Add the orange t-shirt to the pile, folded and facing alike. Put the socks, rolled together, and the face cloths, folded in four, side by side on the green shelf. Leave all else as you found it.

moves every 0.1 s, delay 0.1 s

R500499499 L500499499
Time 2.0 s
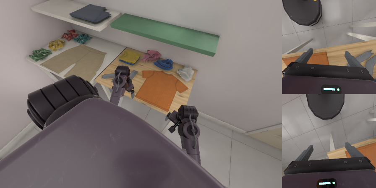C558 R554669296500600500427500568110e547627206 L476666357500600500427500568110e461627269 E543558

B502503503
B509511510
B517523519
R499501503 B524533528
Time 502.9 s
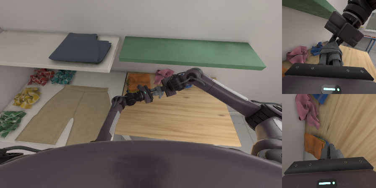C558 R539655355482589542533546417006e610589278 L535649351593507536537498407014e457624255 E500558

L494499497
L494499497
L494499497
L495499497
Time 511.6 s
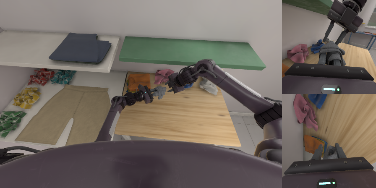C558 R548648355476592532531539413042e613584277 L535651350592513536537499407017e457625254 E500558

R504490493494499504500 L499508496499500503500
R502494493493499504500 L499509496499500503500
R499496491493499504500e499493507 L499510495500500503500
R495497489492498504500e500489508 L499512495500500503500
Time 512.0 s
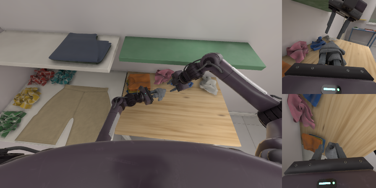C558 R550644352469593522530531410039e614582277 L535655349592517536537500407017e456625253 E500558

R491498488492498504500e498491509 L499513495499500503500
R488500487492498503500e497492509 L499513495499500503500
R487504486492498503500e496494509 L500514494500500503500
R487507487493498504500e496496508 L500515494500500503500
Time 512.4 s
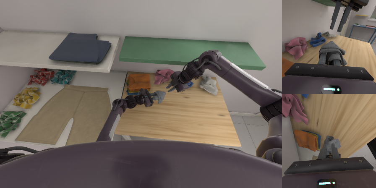C558 R546644347464593510532522408016e614578280 L535661347591522536537501407017e456625252 E500558

R487510487493498504500 L499516494499500503500
R488512488494499504500 L499516493499500503500
R488514488494499504500e494503505 L500516493500500503500
R488514488495498503500e494500507 L500516493500500503500
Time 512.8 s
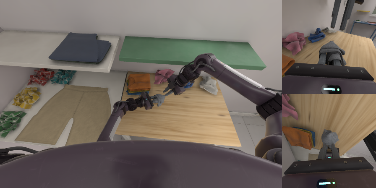C558 R541649342458591500532514406016e612578283 L536668345589527536537502407017e455625251 E500558

R488513489496498503500e494502506 L499515494499500503500
R488514489495499503500 L499516494499500503500
R489514489495499503500 L500515494
R488514490496498503500 L500514494500500502500
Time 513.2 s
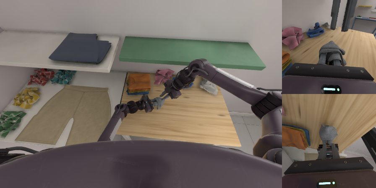C558 R536656338454588491534509406016e610579285 L536676342588531536537503407017e455625251 E500558

R489513491497499502500 L499513495500500502500
R489512491497499502500 L499513495500500502500
R491512491497499502500 L499511495500500502500
R492510493497499501500 L500509495
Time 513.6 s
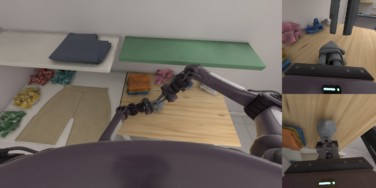C558 R531662334451586486536505407016e607583286 L536682340587534536536504407017e455625251 E500558

R495506495 L500505497
hold
hold
hold
R499499499500500500503
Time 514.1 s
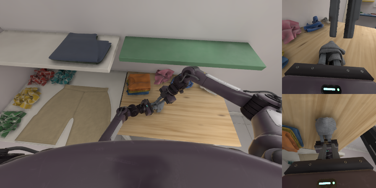C558 R530665333450585484536503407016e606584286 L536684340587534535536504407017e455625252 E500558

R497500499
R495502498
R495503497
R495503497
R495503497
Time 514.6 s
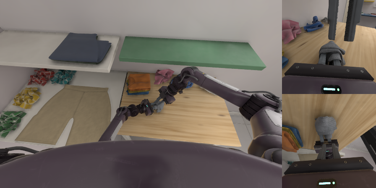C558 R529665332450585483536503407019e605585286 L536684340587534535536504407017e455625252 E500558

R496503497
R496503498500500501500
R495503498
R495503497
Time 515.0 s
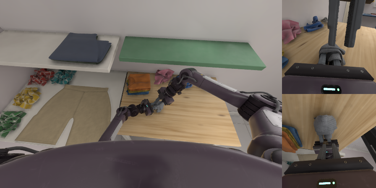C558 R527667332450585483536503407019e604586286 L536684340587534535536504407017e455625252 E500558

R496503497
R496503497
R496504497
R496504498
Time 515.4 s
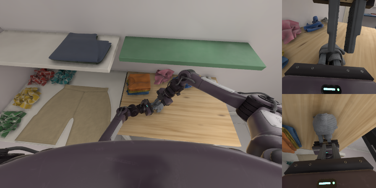C558 R525669331449585483536503407019e604587286 L536684340587534535536504407017e455625252 E500558

R496504498
R496504498
R496504498
R497504498
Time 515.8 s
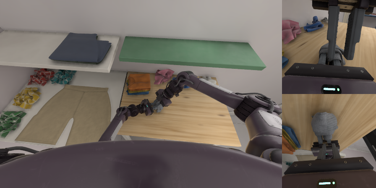C558 R524671330449585483536503407019e602588287 L536684340587534535536504407017e455625252 E500558

R497504498
R497504499
R496504499
R496504498
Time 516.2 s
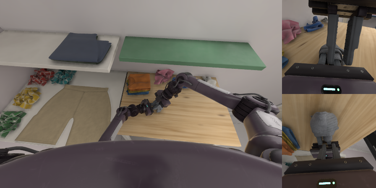C558 R523673330449585483536503407019e601589287 L536684340587534535536504407017e455625252 E500558

R497504498
R497504498
R497504498
R497505498
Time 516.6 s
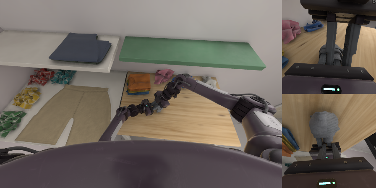C558 R522675330449585483536503407019e600590287 L536684340587534535536504407017e455625252 E500558

R497505498
R497505498
R497504498
R497504498
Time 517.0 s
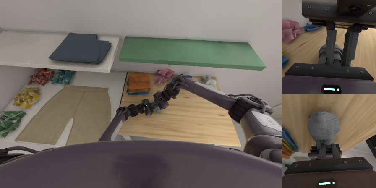C558 R521678329449585483536503407019e599591287 L536684340587534535536504407017e455625252 E500558

R497504499
R498505499
R498505499
R499505499
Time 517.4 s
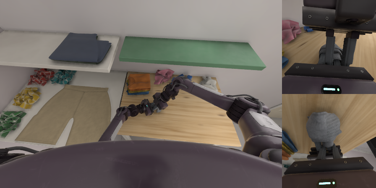C558 R520680329449585483536503407019e598592287 L536684340587534535536504407017e455625252 E500558

R499504499
hold
L499498499500500500500
hold
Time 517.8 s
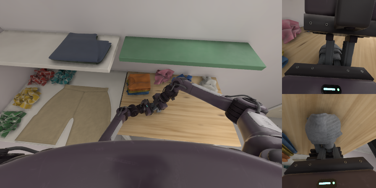C558 R520682329449585483536504407019e597593287 L536684340587534535536503407017e455625252 E500558

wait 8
L499498499
L498498498
L497497498
L495497497
L494496497
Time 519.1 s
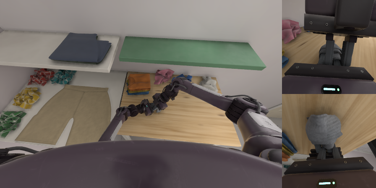C558 R520682329449585484537504407019e597593287 L535684339587534535536503407017e455625251 E500558

L494496497
L494496497
L493496497
L493496497
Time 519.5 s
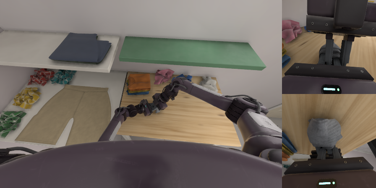C558 R520681329449584483537504407019e597593287 L534683339587534535536503407017e454626250 E500558

L493496497
L493496497
L493496497
L493496497
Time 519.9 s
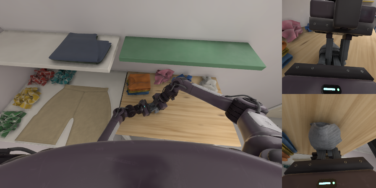C558 R520682329449584484537504407019e597593287 L531682338587534535536503407017e453626248 E500558

L493496496
L494496496
L494496497
L495497498
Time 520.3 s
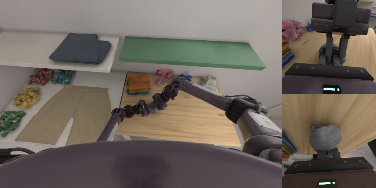C558 R520681329449584483537504407019e597593287 L529681337587535535536503407017e452626246 E500558

hold
L498498499
hold
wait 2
L498497498
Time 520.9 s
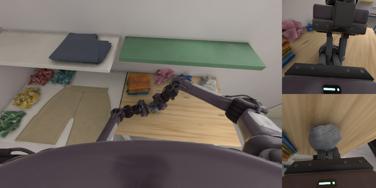C558 R520682330449585484537504407019e597593287 L528681337587535535536503407017e452627246 E500558

L496497498
L494496497
L493496496
L492496496
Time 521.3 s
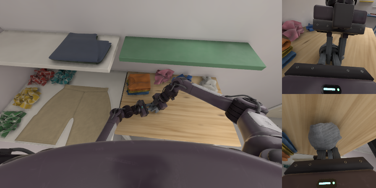C558 R520682329449585484537504407019e597593287 L527681336587535535536503407017e451627245 E500558

L491495496
L490495495
L490494495
L490494495
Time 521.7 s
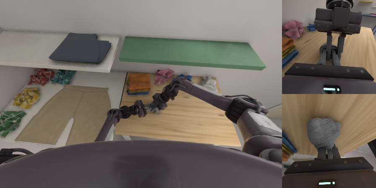C558 R520682330449585484537504407019e597593287 L523679335587535535537503407017e450627242 E500558

L490495495
L489496495
L488496494
L487495493
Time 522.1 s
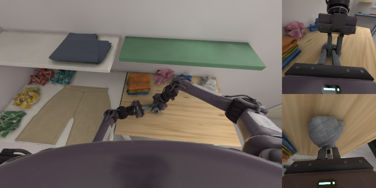C558 R520682329449585483536503407019e597593287 L519677333587534535537504407017e448627240 E500558

L486495493
L487495494
L490496495
L494497497
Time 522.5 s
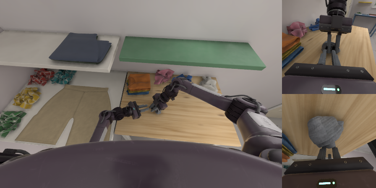C558 R520682329449585483536503407019e597593288 L514675331587534535537504407017e445627236 E500558

hold
hold
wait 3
L500500499
hold
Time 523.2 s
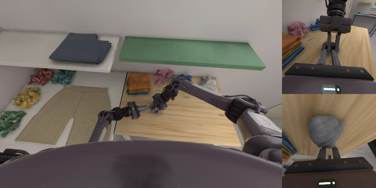C558 R520682329449585483536503407019e597593288 L513675330587534535536503407017e444627235 E500558

hold
hold
R500493499502500497521
R500486499503500493500
R500482499503500490500
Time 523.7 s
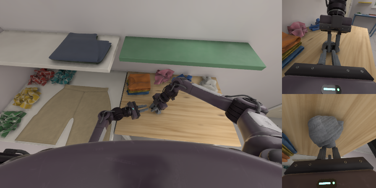C558 R520681329451586484537504407019e598593287 L513675330587534535536503407017e444627235 E500558

R500482499504500488540
R500486499504500486540
R502490501504500486540
R507493504505500486537
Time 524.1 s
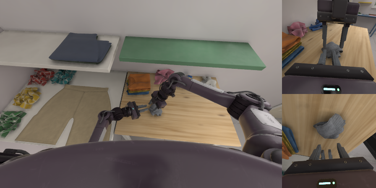C558 R521674330467594489537503407060e597589291 L513675330587534535536503407017e444627236 E500558

R512495506505500486500
R516496508505500486500e490487514
R518498509504500487500e491482516
R517498510503500489500e492483514
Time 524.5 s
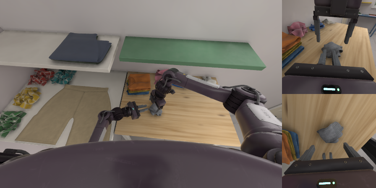C558 R526672332487599496537501407097e594585296 L513675330587534535536503407017e444627236 E500558

R515499508503500492500e493486511
R509499504502500495500e496491506
hold
hold
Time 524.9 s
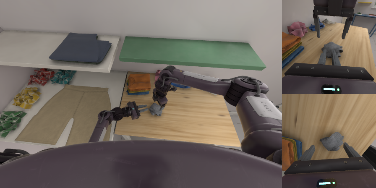C558 R532672336500600501537501407097e592579300 L513675330587534535536503407017e444627235 E500558

hold
R498499497500499500512 L496497499502500501508
R497500495500497500500 L493495497503500502500
R496501493500496500500 L490494496504500503500
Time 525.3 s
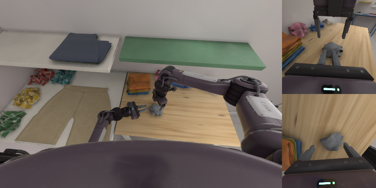C558 R531672335500600501538500408097e592579300 L512674330587535536536506407017e444627235 E500558

R496502492500496500500 L489493496505500503500
R496503492500495500500 L488493496506500503500
R496504493500494500500 L488493495506500504500
R496506493500494500500 L487492495507499504500
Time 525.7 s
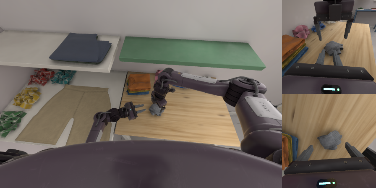C558 R530673333500600500545500411109e591580300 L507672329585536539536515408025e442627231 E500558

R497508494500494500500 L486491496507499504500
R498508495500494500500 L486491496507500505500
R499509496499494500500 L485491496508501505510
R499510498500496500500 L485491496510501507500e487497490
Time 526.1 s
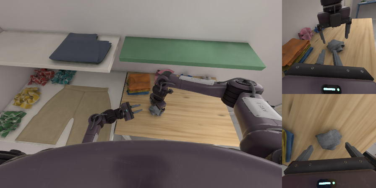C558 R529677331500600500553500415109e590581300 L501668327582538543535527410025e439626225 E500558

R499511499500498500500 L485491496511502509500
R500512499 L485491495511503511500
R500514499 L485491496512503512500
R500515498 L485491497512503512500
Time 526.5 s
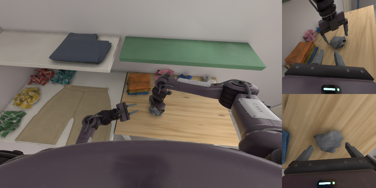C558 R529682331500600499556499417109e589583300 L494664326578542547526546415035e434624220 E500558

R500514499 L485491496512504512500
R500512499 L485491497513504512500
R500510499501500500488 L486492497512504512500
L486492497512503512500
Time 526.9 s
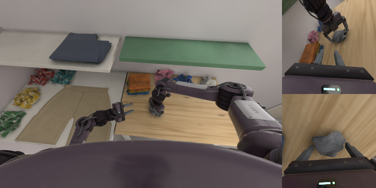C558 R529689330500600499556499417109e587586299 L488660325572547551511565425035e428621215 E500558

R501501499500500500476 L487492497512503512500
L488492497511503512500
R500499499500500501464 L487493497511503511500
L488494497511503510500
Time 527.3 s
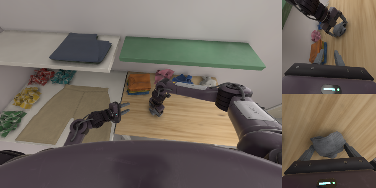C558 R529690330500600500556500417093e587587299 L482657324566550556494578437035e424618211 E500558

R500499499500500500490 L489494498510503510500
R500499499500500500490 L490494499510503510500
R500499500500500500490 L491494498509502509500
R500499500500500500490 L492495498508502508500
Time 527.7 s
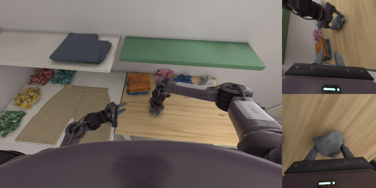C558 R529689330500600499556500417074e587587299 L477655323561550561479585451035e421615207 E500558

L493496499507502507500
R500500499500500500490 L494496499507502506500
R500500499500500500490 L495497499505501506500
R501499499500500500490 L497498499503501504500
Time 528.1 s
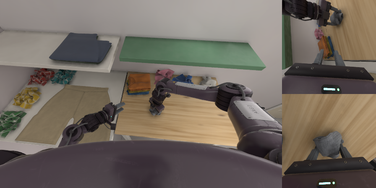C558 R529689331500600499556500417063e587587299 L474653323558550565469587461035e420613204 E500558

R501499499501500500490
R500499499501500500490
hold
hold
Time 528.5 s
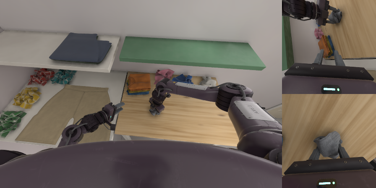C558 R529689331500600500556500417054e587587299 L473653323557550565467586462035e419613203 E500558

hold
hold
R501500499
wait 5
L501500499
hold
L501499498
hold
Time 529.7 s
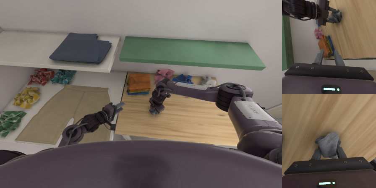C558 R529689331500600500556500417044e587587299 L473653323557550565467586462035e420613204 E500558

hold
R502500500500501500492
R502501500500501500490
R501500499500500500490
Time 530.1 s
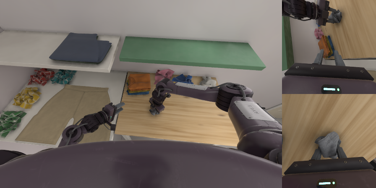C558 R529690331500600500556500417044e587587299 L473653323557550565467586462035e420613203 E500558

hold
hold
R500500499500500500497
hold
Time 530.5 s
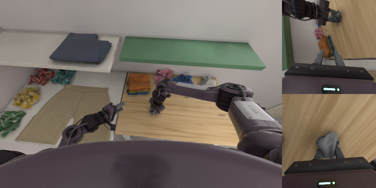C558 R529690331500600500556500417034e587587299 L473653323557550565467586462035e420613203 E500558

hold
R501499499500500500494
hold
hold
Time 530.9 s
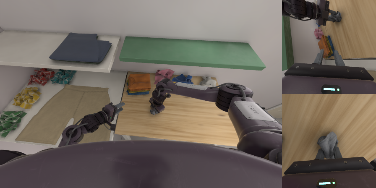C558 R529690331500600500556500417026e587587299 L473653323557550565467586462035e420613203 E500558

R500500500500500500496
hold
hold
hold
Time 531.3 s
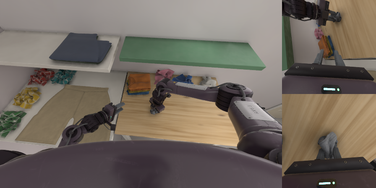C558 R529690331500600500556500417022e587587299 L473653323557550565467586462035e420613203 E500558

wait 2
R500492499501500500500
R500483499502500501500
R499478500503500502500
R500477500
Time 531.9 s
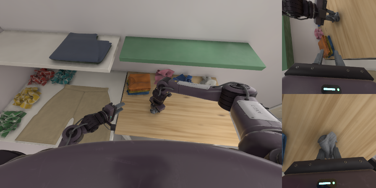C558 R529685331499600502556502417022e589586299 L473653323557550565467586462035e420613203 E500558

R499475500502500501500
R499473501503500502500e510487501
R499471501504500503500
R499469501505501503500
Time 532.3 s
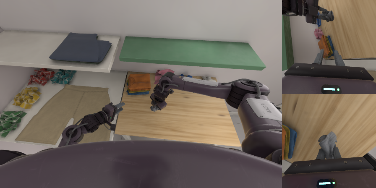C558 R529674332496600506555507417022e594581298 L473653323557550565467586462035e420613203 E500558

R498467501507501504500
R497465502508501505500
R497464503509502505500
R497465503508502505500
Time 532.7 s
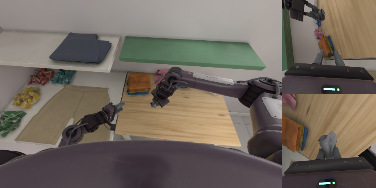C558 R527659333490598517553520418022e601575296 L473653323557550565467586462035e419613203 E500558

R498478502505501503500
hold
R500499500 L500500500
hold
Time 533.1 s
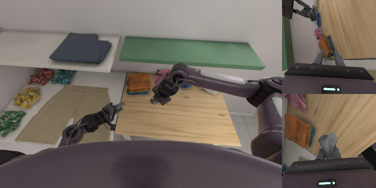C558 R527651334487596523551527418022e605572294 L473653323557550565467586462035e419613204 E500558

hold
hold
hold
R499482501504501503500
R497465505508502506500
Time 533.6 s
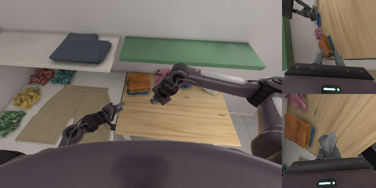C558 R527651334486596524551527418022e605572294 L473653323557550565467586462035e419613203 E500558

R496458506510502506500e514485493
R496459506510502506500e510485494
R495459507510503506500e509486495
R494459508510503506500
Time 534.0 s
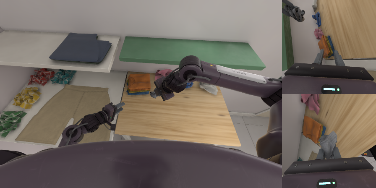C558 R525632337478590538545544422022e610567291 L473653323557550565467586462035e419613204 E500558

R494459509510502506500
R494459510510502505500
R493456512509503504500
R491453514507503504500e494482509
